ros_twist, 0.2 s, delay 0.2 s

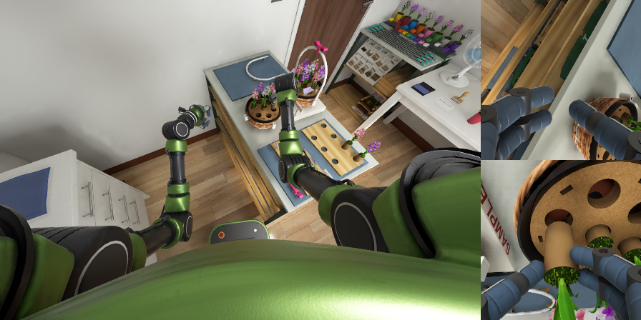R 754 -292 166, 44 15 -88, -32 95 0, 23, tips 0 -22 145, 12 16 146, -12 21 147. L 652 85 192, 55 -26 -79, 61 -51 60, 13, tips 0 16 145, 12 -14 146, -12 -15 146. Base. Camera 97 -8 804, 44 -6 -89, -13 -99 0

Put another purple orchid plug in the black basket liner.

right_twist: {linear: {x: 0.001, y: -0.004, z: -0.001}, angular: {x: 0.00, y: 0.00, z: 0.00}}
right_gripper: {position: 0.009}
right_thumb: {thumb_x: 0.000, thumb_y: 0.000, thumb_z: 0.000}
right_index: {index_x: 0.000, index_y: 0.000, index_z: 0.000}
right_middle: {middle_x: 0.000, middle_y: 0.000, middle_z: 0.000}
left_twist: {linear: {x: 0.000, y: 0.000, z: 0.000}, angular: {x: 0.00, y: 0.00, z: 0.00}}
left_gripper: {position: 0.014}
left_thumb: {thumb_x: 0.000, thumb_y: 0.000, thumb_z: 0.000}
left_index: {index_x: 0.000, index_y: 0.000, index_z: 0.000}
left_middle: {middle_x: 0.000, middle_y: 0.000, middle_z: 0.000}
cmd_vel: {linear: {x: 0.000, y: 0.000}, angular: {z: 0.00}}
